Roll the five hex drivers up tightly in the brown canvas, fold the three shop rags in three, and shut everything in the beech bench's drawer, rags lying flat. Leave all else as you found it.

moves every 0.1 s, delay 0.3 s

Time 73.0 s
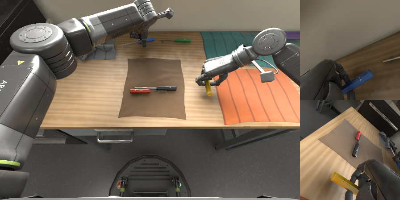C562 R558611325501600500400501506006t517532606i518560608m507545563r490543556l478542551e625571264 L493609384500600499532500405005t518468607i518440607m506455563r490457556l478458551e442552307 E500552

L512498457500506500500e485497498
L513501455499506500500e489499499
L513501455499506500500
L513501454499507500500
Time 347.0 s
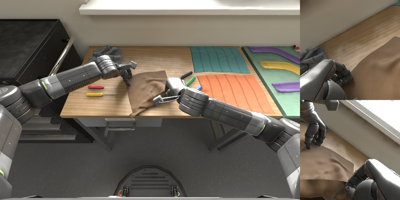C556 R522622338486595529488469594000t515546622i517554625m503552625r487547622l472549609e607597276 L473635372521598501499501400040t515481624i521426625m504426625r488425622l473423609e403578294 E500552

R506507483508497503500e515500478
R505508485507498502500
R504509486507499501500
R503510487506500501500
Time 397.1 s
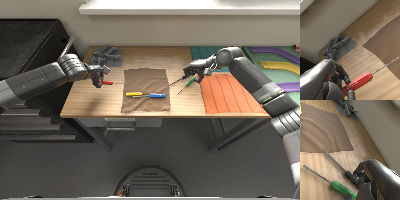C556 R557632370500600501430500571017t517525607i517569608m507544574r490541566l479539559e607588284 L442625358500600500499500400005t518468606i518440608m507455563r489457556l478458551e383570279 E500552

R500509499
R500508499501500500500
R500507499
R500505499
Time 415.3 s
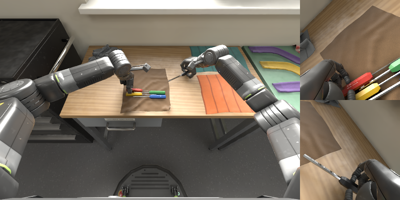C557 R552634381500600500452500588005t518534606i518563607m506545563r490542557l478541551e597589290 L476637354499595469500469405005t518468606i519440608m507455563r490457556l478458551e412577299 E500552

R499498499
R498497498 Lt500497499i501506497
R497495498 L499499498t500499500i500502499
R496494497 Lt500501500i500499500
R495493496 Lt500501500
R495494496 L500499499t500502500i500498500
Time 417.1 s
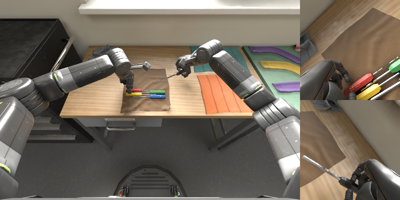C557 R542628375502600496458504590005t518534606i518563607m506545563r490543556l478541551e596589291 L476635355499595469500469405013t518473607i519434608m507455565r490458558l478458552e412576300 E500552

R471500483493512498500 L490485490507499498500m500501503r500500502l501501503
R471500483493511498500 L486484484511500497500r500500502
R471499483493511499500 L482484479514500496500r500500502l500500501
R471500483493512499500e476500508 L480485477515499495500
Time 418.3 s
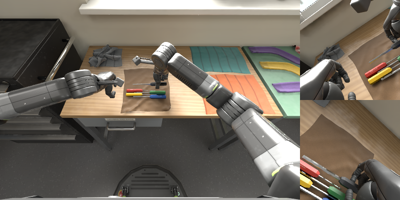C556 R510631356499595469502531595005t518534606i518563607m506545563r490543556l478541551e571592299 L461618340512599511500511401012t517472607i517434608m507457574r490460565l478461559e383573276 E500552

R501506499
R501504499
R501502499
R501501499
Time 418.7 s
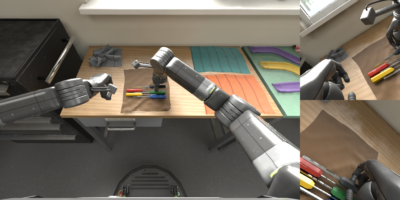C556 R510636356499595469502531595005t518534606i518563607m506545563r490543556l478541551e570594298 L459616337514597517500518402012t517472607i517434608m507457574r490460566l479461559e380573272 E500552

hold
hold
Rt502512494i502490496r500500501
R501500500500501500500t503518490i503484493
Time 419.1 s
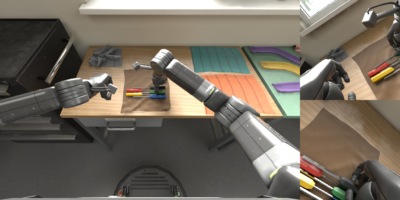C556 R510637356499595469502531595005t517534606i518563607m506545563r490543556l478541551e570595298 L459616337514597517500517402012t517472607i517434608m507457574r490460566l479461559e380573272 E500552

Ri503484492
R501500499500502500500t502513493i501488494r500500499
Rt501504498i499496498
R501500499t500499500i499501500r500500499
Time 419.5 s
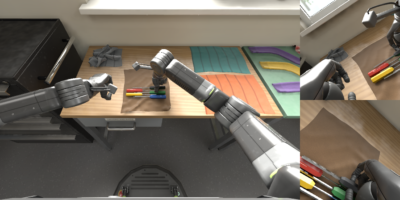C556 R510637356499595469503531595003t518535605i520562607m506545563r490543557l478541551e570594298 L459616337514597517500517402012t517472607i517434608m507457574r490460566l479461559e380573272 E500552

Rt500499500i500502500r500500501
R501499499500501500500t500498500i500502500
Rt500497501i500502499
Rt500497500
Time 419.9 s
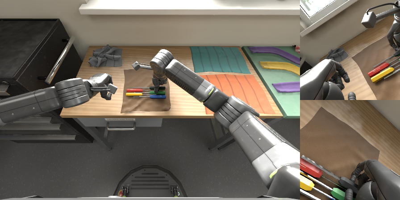C556 R510637356499595469505531595005t518534606i519563607m506545563r490542556l478541551e570595298 L459616337514597517500517402012t517472607i517434608m507457574r490460566l479461559e380573272 E500552

Rr500500499
Rt500498500
R501498500
R501496500
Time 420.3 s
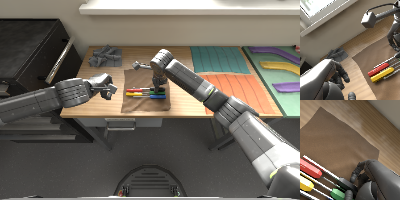C556 R510637356499595469505531595009t518531606i519565606m506545563r490542557l478541551e570595298 L459616337514597517500517402012t517472607i517434608m507457574r490460566l479461559e380573272 E500552

R500492500t499500500
R500489501t500501500
R501486501t499500500i499500501m500500502r500500502l500500501
R501486501t500499500m500499506l500499504
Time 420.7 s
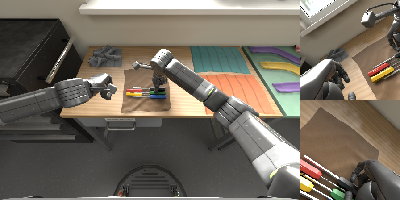C556 R510637356499595469505531595011t518529606i519566606m506545563r490542556l478541551e570594298 L459616337514597517500517402012t517472607i517434608m507457574r490460566l479461559e380573272 E500552

R502486499502500501500t500498500m500498507r500498506l500499503
R504485496504500501500t500498501i499501501m500499507r500499503l501498505
R508485489507500502500m500500505
R511485482511499503500r500500502l501499504
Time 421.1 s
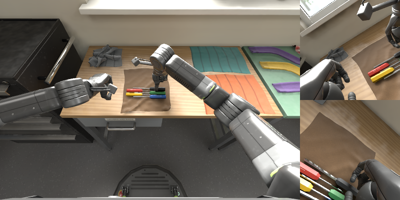C556 R510632357499595469505531595011t517529606i518566607m506544567r490542559l478541554e570592299 L459616337514597517500517402012t517472607i517434608m507457574r490460566l479461559e380573272 E500552

R514485477513499503500m500501502l500500502 L501499499
R515484475515499504500r500500502
R514485475515499504500r500500502l500500501e534507481
R514486475515499504500
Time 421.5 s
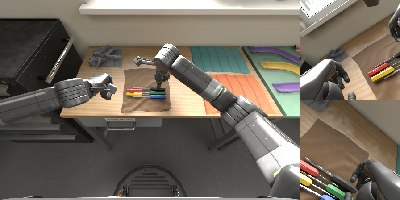C556 R512626353496598479504521598012t517528607i517567608m506543573r490541562l479539558e577594296 L459616337514597517500517402012t517472607i517434608m507457574r490460566l479461559e380573272 E500552

R514487476514499504500r500500502
R513488477513498504500r500499501
R510490482510498503500
R507493489507499502500
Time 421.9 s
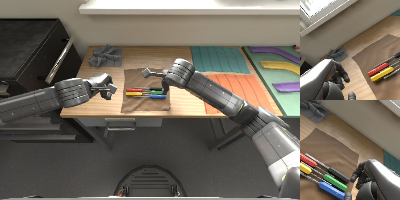C556 R518619343490599504502496600013t517527607i517567608m506544574r490541565l479539560e594598286 L459616337514597517500517402012t517472607i517434608m507457574r490460566l479461559e379573272 E500552

R503497495
hold
hold
hold
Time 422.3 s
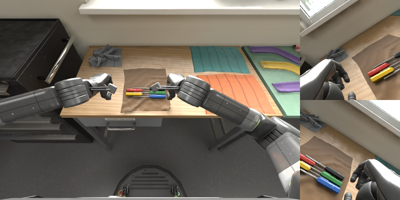C556 R522616338486597517501483598013t517527607i517567608m506544574r490540566l479539560e600599280 L459616338514597517500517402012t517472607i517434608m507457574r490460566l479461559e379573272 E500552

hold
Lt500503504i499496506m499500505
Lt500513513i499484515m499497520r500502512l501501504
Lt500526517i500470516m498476542r499492537l501499527
Lt499533511i503471508m498445543r495457553l496476546
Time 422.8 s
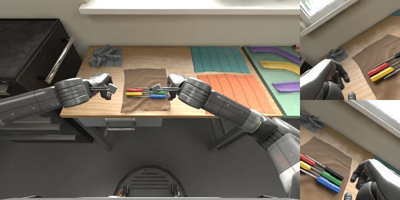C556 R522616337486598517501483599013t517527607i517567608m506544574r490540566l479539560e600599280 L459616337514597517500517402012t517472607i517433608m507457574r490460566l479461559e379573272 E500552

Lt499525503i505480500m499448527r498433538l490442538
Lt498512499m500465507l492439514
R501499499 Lt498505499m500484500r501479500l498465497
Lr500492499l502488495
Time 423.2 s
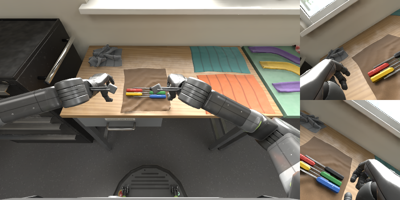C556 R522616337486598517501483599013t517527607i517567608m506544574r490540566l479539560e600599280 L459616337514597517500517402079t517504624i518400625m504419624r487435618l477449601e379573272 E500552

Ll501495497
Ri500500501 Ll500497499
Rt501495506i499506508m500500507r500500503
Rt501483516i499519516m499509530r500498518l501497509 Ll500499500
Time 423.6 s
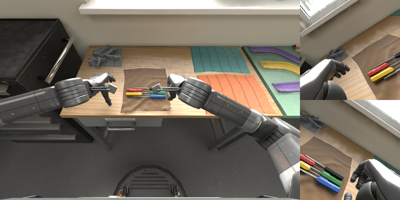C556 R522616337486598517501483599013t517527607i517567608m506544574r490540566l479539560e600599280 L459616337514597517500517402096t515512623i521395624m504394625r487395622l472399604e379573272 E500552

Rt500470516i503532514m498536546r497521547l500506533 Ll500499499
Rt500469509i503529506m498559539r495555551l496535547
Rt498478501i503513501m499551519r496558533l491564530
Rt497490498i502506499m500524502r500540507l494552509
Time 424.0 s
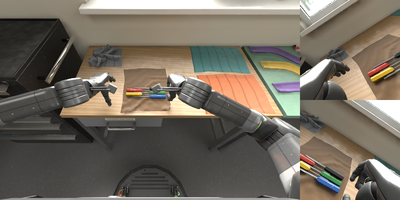C556 R522616337486598517501483599024t518521615i516576619m506544586r491538572l479537562e600599280 L459616337514597517500517402096t515512623i521395624m504394625r487393622l472397603e379573272 E500552

Rm500509499r502517498l498528495
Rr501511498l500510495
Rl500506497
R500500499t500506502i501495501m500495500r500496500l500499501 L501500498t500496501i500506501m500505500r500505500l499501501
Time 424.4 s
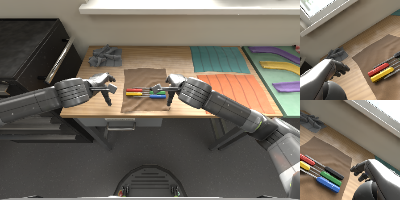C556 R522616337486598517501483599096t516489623i520604625m504603625r487598623l472597606e600599280 L459616337514597517500517402096t515512623i521395624m504394625r487393622l473399604e379573272 E500552

R500502497501500500500r500495500 L503501497e500498501
R499505494502500500500t500505501m500495500r500495500 L505505494502500500500t500495501m500505500r500504500
R498508492503500500500t500507501i500503499m500500501 L508507492503501500500t500495501i500502501m501500500r500503500
R497511489504500500500t500501500i500506498m500499500l500501500 L511512488503501500500t500491502i500504501m500501500
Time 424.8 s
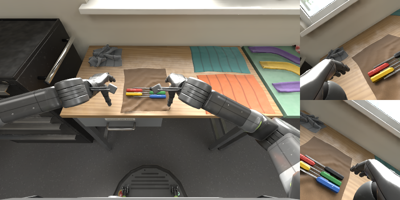C556 R522616337486598517501483599096t515491624i521600626m504603625r487602622l472601604e600599280 L459616337514597517500517402096t515510624i521399625m504397625r487396622l472400605e379572272 E500552

R497514487504500501500t500501500l499500500 L514515486504500500500t501500500i501500500m500502500
R497516486505500501500t500508502i500502500m500496500l500499500 L515517485505500500500
R497517486505500500500t500498500i500502499m500499500 L516517484505500499500t500504499i500498499m500501500
R496517485505499500500t500502500i500503499m500499500e503509487 L515517484505500499500
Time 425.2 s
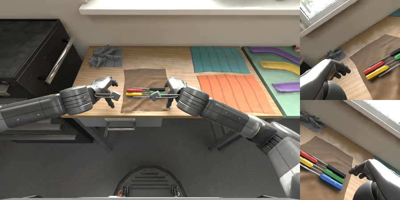C556 R521621334486597522501478598088t515496625i521597627m504600625r487600622l472600604e600603276 L463620334514597521499521402085t515502625i521403626m504399625r487400622l472400605e381577272 E500552

R496517485505499501500t500507500i500499500m500498500e503508487 L515517485505500500500
R497516487505500501500t500496499i500500499m500501500e502508486 L514516486505500500500
R497513489504500500500 L513513487504500499500
R498510491503500500500 L509510490503500500500
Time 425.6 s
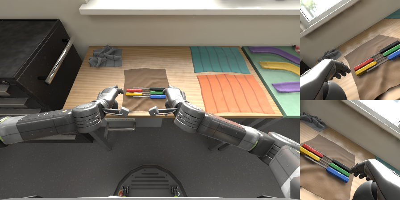C556 R519627329485595528500472596086t515498626i521599626m504598625r487600622l473596606e601606271 L468627329515595527500527404089t515505625i521401625m504401625r487400622l472400605e384584272 E500552

R498507494i500501500 L506507494502501500500
R499504497501500500500 L503504497
L502501499
hold
